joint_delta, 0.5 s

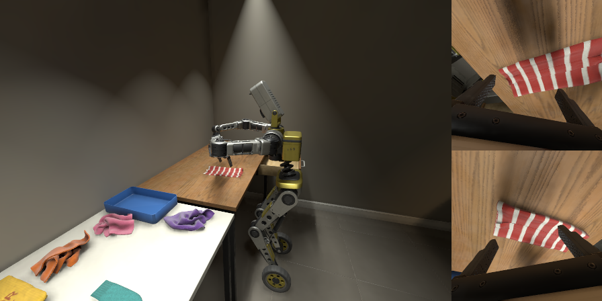R joints 96 24 -96 76 -71 81 -76, 502 -66 948, -10 23 -97, -81 -58 -5, 110. L joints 94 40 -95 109 -71 72 -55, 382 70 938, -16 -34 -93, 87 -49 3, 110. Torso joints 379. Base. Camera -75 1284 1430, 33 -90 -29, -94 -34 -3

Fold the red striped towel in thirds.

R460625502646545367645500 L461496494472492375608500 T498 B500500500
